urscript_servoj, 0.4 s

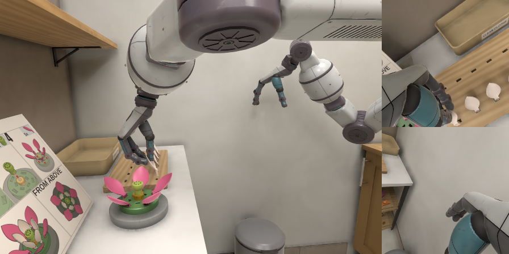R joints 67 20 -25 123 21 -115 35, 684 -113 1022, 0 0 -100, 100 0 0, 119, tips 21 -14 152, 30 130 154, 6 130 155. L joints 121 65 -106 90 75 -75 83, 748 497 898, -21 -28 -94, -54 -76 35, 0, tips 21 -49 153, 34 -66 155, 9 -67 154. Torso joints 438. Base. Camera 110 858 1151, 74 -64 -21, -66 -75 -2
servoj([1.1679, 0.3506, -0.4395, 2.1470, 0.3727, -2.0118, 0.6129]) # right
rq_move(0) # right
set_thumb([0.021, -0.014, 0.152]) # right
set_index([0.030, 0.130, 0.154]) # right
set_middle([0.006, 0.130, 0.155]) # right
servoj([2.1043, 1.1305, -1.8477, 1.5646, 1.3044, -1.3090, 1.4505]) # left
rq_move(255) # left
set_thumb([0.021, -0.049, 0.153]) # left
set_index([0.034, -0.066, 0.155]) # left
set_middle([0.009, -0.067, 0.154]) # left
set_torso([0.438])
set_base([0.000, 0.000, 0.0000])

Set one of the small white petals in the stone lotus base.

servoj([1.1686, 0.3509, -0.4384, 2.1497, 0.3734, -2.0138, 0.6132]) # right
servoj([2.1446, 1.1384, -1.8694, 1.5747, 1.3195, -1.3228, 1.4439]) # left
set_thumb([0.023, -0.062, 0.148]) # left
set_index([0.032, -0.058, 0.152]) # left
set_middle([0.008, -0.062, 0.152]) # left
